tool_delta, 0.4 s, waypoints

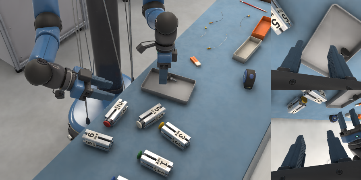R -87 673 630, 86 50 14, -16 -1 99, 44. L 103 768 794, 1 99 -12, 7 12 99, 50. Camera 870, 0 73 69, 100 0 0

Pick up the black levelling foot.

R500500499500500501500 L454574517494500536500
